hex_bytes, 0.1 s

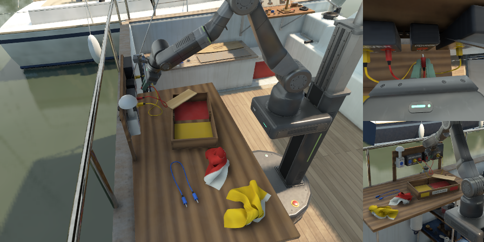R -217 589 937, -49 86 14, -18 -26 95, 12. Base. Camera 765, -4 66 75, 100 5 0

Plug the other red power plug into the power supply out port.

81E801806800800800FFF800800800
